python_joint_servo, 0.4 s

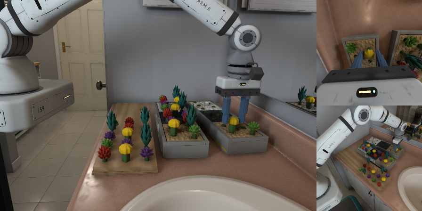R joints 1 57 67 0 56 73, 743 -16 91, 0 1 -100, -96 -27 0, 40. Torso joints 553. Base. Camera 577 -630 302, -8 96 -28, 100 9 2
arm.servo_j([0.025, 0.990, 1.175, 0.007, 0.978, 1.270])
arm.gripper.move(0.040)
torso.move(0.553)
base.move(0.000, 0.000, 0.000)

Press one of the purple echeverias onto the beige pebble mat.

arm.servo_j([0.072, 0.814, 1.402, 0.006, 0.927, 1.103])
arm.gripper.move(0.044)
